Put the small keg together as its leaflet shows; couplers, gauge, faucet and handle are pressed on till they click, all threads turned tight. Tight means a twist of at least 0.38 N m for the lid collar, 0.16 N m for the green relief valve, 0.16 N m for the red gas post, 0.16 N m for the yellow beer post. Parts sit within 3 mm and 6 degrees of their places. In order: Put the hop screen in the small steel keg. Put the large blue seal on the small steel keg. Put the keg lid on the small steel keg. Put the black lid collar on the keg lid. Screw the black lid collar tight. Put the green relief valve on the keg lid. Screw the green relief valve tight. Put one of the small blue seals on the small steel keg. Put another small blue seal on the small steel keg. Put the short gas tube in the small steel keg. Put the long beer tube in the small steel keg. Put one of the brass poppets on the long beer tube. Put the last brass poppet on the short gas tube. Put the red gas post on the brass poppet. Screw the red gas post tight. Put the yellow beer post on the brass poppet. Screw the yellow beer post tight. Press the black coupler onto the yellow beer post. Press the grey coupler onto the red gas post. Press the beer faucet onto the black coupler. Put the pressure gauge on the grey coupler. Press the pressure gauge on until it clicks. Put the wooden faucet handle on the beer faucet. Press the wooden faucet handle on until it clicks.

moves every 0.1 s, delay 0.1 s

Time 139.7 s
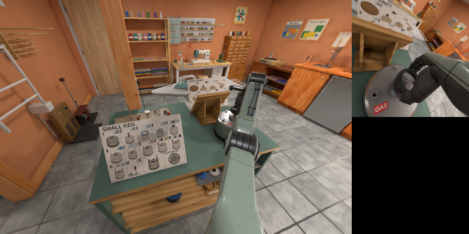C536 R604606422500600500542500591079t520508649i530605651m508605650r487552567e559586324 E557536

R499502498
R499504497
R499505498
R500505500
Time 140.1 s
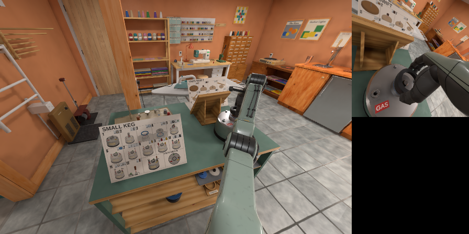C536 R604607421500600500542500591079t520508649i530605651m508605650r487552567e559588324 E557536

R500506500
R500506500
R500507500
R500509499
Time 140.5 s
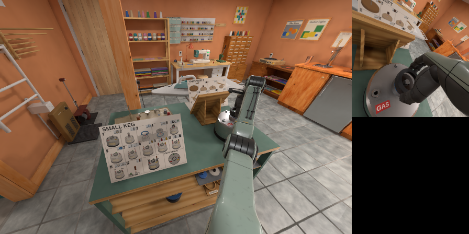C536 R604610421500600500542500591079t520508649i530605651m508605650r487552567e559590323 E557536

R500509499
R500509500
R500508500
R500507500
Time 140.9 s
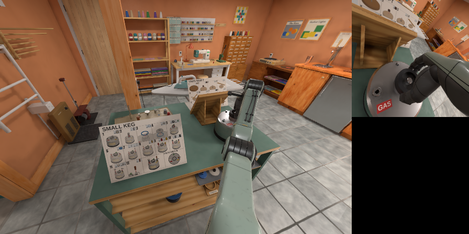C536 R604614421500600500542500591079t520508649i530605651m508605650r487552567e559593323 E557536

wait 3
R500501500t500508500i500496500m500495500
Rt500501500i500500501m500500501
Rt500499500i500501500m500501500
hold
Rt500499500i500501499m500501499
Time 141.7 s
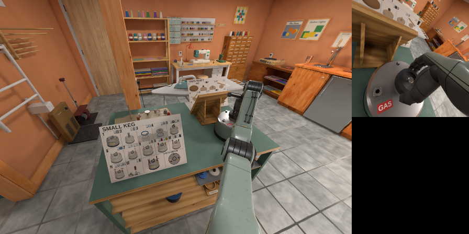C536 R604615421500600500542500591082t520506649i531607651m508607650r487552567e558594323 E557536

Ri500501500m500501500
Rt500497500i500504500m500504500
Ri500503500m500503500
Rt500497500m500503500r500499502
Rr500497507
Rr500497509
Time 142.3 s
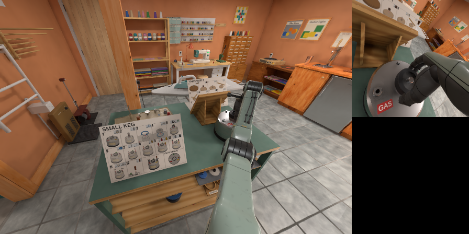C536 R604616421500600500542500591089t520502649i531610650m508611650r487551568e558594323 E557536

Rt500499500r500498508
Ri500501500r500500505
Rr500500503
Rr500500502
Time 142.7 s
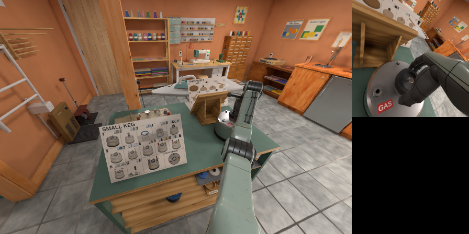C536 R604616421500600500542500591091t520501649i531611650m508611650r487549578e558594323 E557536

R493499500
R482499502
R491499498
R521500487
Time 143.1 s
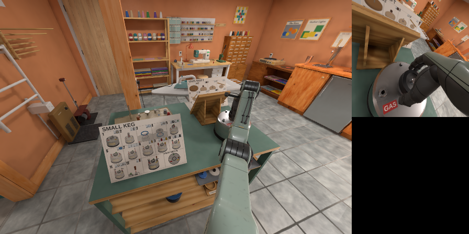C536 R599615421500600500541500591092t520501649i531611650m508613650r487548579e556596323 E557536

R536500488m500497500
R528500503
R501499516
R469499522
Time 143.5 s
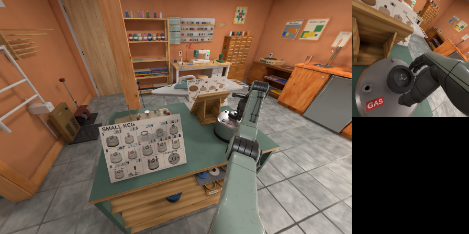C535 R609615421499600500542500591091t520501649i531612650m508611650r487548579e561591322 E557536

R461500514
R475500497t503505501
R503501483t501503500
R531500477t500501500
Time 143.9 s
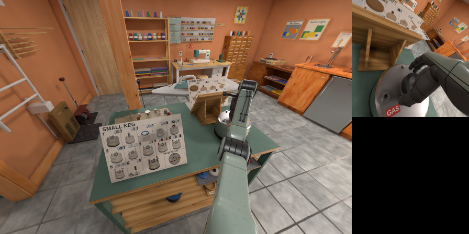C536 R598615422500600500541500591092t520501649i531611650m508611650r487548579e556594324 E557536

R537500486
R525500504m499498500
R499499517
R469499522
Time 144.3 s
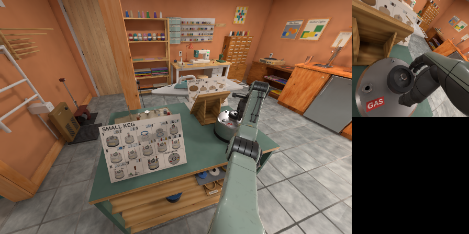C536 R610615421499600500542500591091t519501649i531612650m508611650r487548579e561591322 E557536

R462500514
R474500498t504505501
R501501483
R530501477t500501500
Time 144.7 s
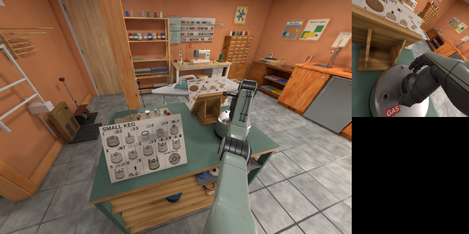C536 R598615423500600500541500591091t520501649i531611650m508611650r487548579e556594324 E557536

R538499486
R526499503m500498500
R498499517
R469500523t500499500
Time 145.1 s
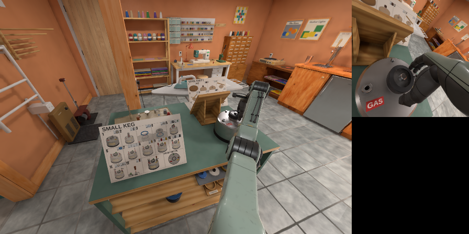C536 R610615420499600500542500591091t519502649i531612650m508611650r487548579e561591322 E557536

R462500514
R474500497t504506501
R501501483
R530500477t500501500
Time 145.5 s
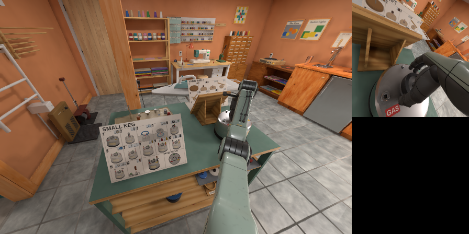C536 R598616422500600500541500591091t520501649i531611650m508611650r487548579e556594324 E557536

R537500486
R525500504
R499499517
R469499522
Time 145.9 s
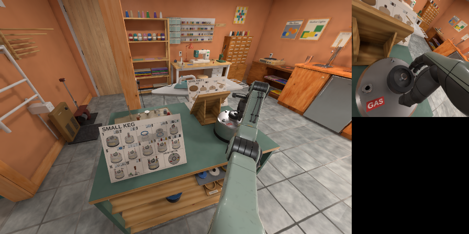C536 R610616421499600500542500591091t519501649i531612650m508611650r487548579e561591322 E557536

R462500514
R474500498t504505501
R501500483
R530500477t500501500
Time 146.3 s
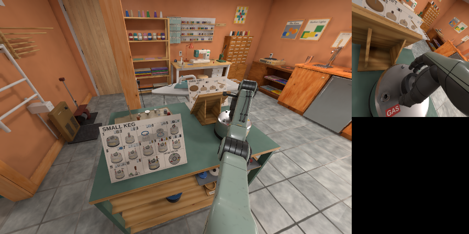C536 R598616423500600500541500591091t520501649i531611650m508611650r487548579e556594324 E557536

R538500486
R526500503
R498500517
R469499523
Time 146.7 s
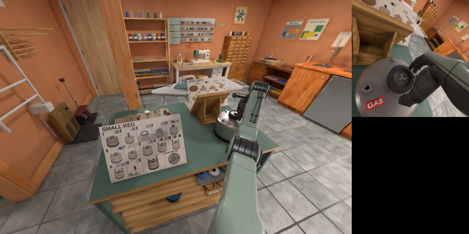C536 R610616420499600500542500591091t519502649i531612650m508611650r487548579e561591322 E557536

R462500514
R474499497t504505501
R501501483t502503501
R530501478t500501500
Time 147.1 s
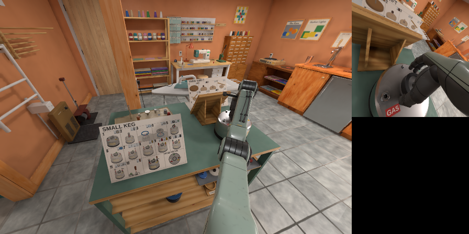C536 R598616422500600500541500591091t520501649i531611650m508611650r487548579e556594324 E557536

R530500486
R506499504
R489499513t500499500
R490500508
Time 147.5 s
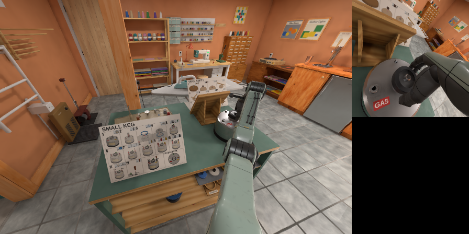C536 R605616421500600500541500591091t519502649i531612650m508611650r487548579e559594322 E557536

hold
hold
hold
hold
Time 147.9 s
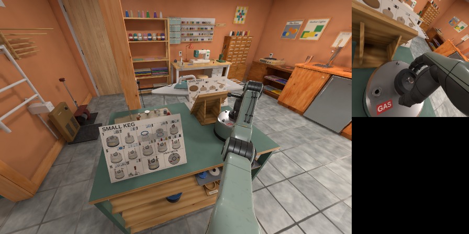C536 R604616421500600500542500591092t519501649i531611650m508611650r487548579e558593323 E557536

hold
R500499501
hold
R499500500
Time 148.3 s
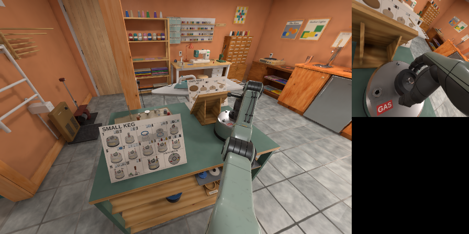C536 R604616422500600500542500591092t519501649i531611650m508611650r487548579e558593323 E557536

hold
R500500500
R503499500
R513499499
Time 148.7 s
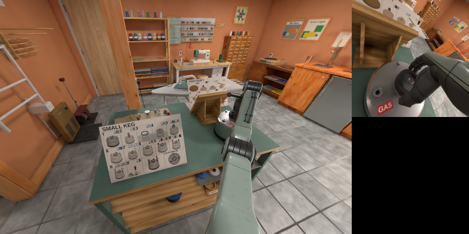C536 R604616422500600500541500591092t519501649i531611650m508611650r487548579e558593323 E557536

R518500501
R496500509t500501500
R469499515
R466500506t502505501
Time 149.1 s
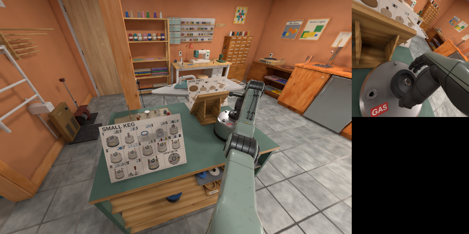C535 R604616424499600500541500591096t517496648i531611650m508611650r487548579e559589324 E557536

R483500490t503507501
R516501479t501502500
R539500479
R533500494t500499500
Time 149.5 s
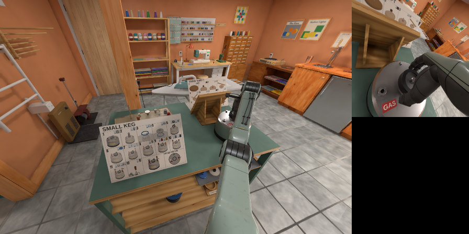C536 R604616419501600500541500591091t520502649i531612650m508612650r487548579e557597323 E557536

R512500512
R482500521
R462500520
R466500506
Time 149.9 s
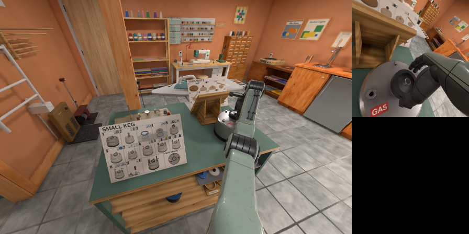C536 R604616424499600500541501591096t517496648i531611650m508611650r487548579e560589323 E557536

R485500490t502505501
R515501479
R537500479
R533500494
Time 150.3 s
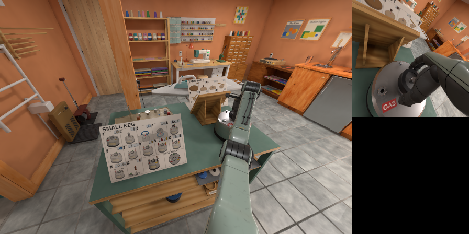C536 R604616419501600500541500591092t520502649i531612650m508613650r487548579e557597322 E557536

R513500512t500499500
R482500521
R461500520
R466499506
